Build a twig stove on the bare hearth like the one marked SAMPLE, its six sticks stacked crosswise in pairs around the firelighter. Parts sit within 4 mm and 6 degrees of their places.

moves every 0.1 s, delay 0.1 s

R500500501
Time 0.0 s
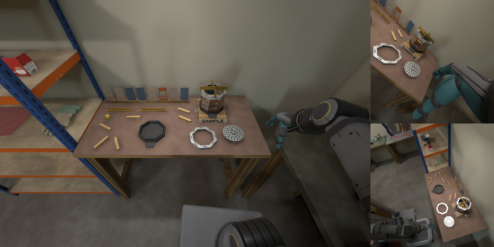C547 R576603327500600500509500600081t513490603i518589604m503590605e551557227

R499508510500502500500t500506501i500494501m500494500
R496521525500504500500t500511501i500489501m500488500
R494533537500506500500t500511501i500487501m500488500
R493538542500508500500t500512500i500489500m500488500
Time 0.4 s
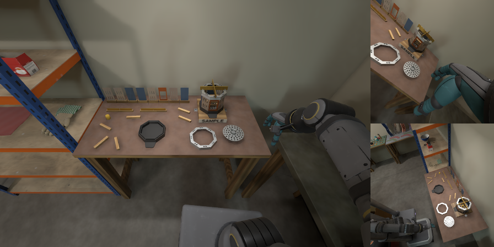C547 R575607333500600500512500599071t513498605i518580606m503581605e551555231

R493538542500508500500t500505500i500498500m500499500
R493538542500508500500t501517500i500491500m500495500
R492538543501508500500t500503500i500498500
R493538543501508500500t500510499i500494499m500495499
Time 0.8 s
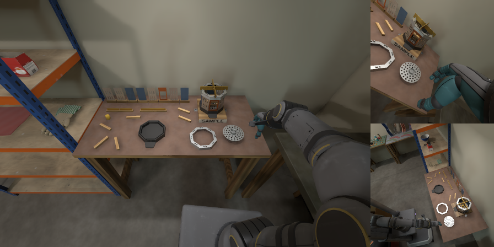C547 R572623350500600499523501597047t513512605i518570606m503573605e547550254

R493538542501508500500t500496500i500501500m500498500
R493537542501508500500t500496500
R493537542501508500500
R493537542501508500500
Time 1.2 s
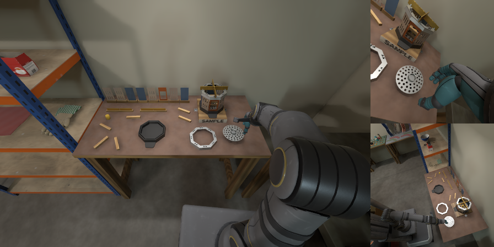C547 R570635363500600499532501595049t513509605i518570606m503571605e543552269

R493536540501507499500
R494532536501505499500
R496523526501503500500
R498512514
